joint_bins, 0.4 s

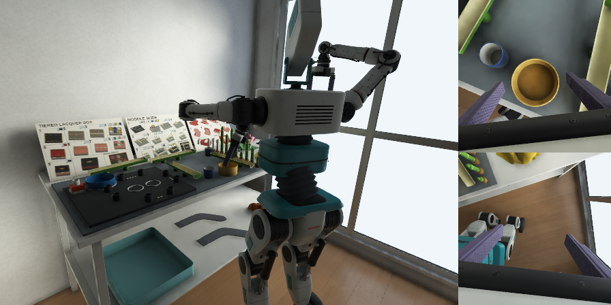R joints 6 133 27 107 -38 102 -149, 300 -322 1225, 0 0 -100, 0 -100 0, 128. L joints 85 34 -97 128 -110 103 149, 363 174 888, 20 29 -94, 82 -57 0, 128. Torso joints 363. Base. Camera -771 600 1285, 90 -34 -28, -34 -94 3

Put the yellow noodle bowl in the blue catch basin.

128 128 128 128 128 128 128 255 118 127 120 123 113 121 128 255 128 128 128 128
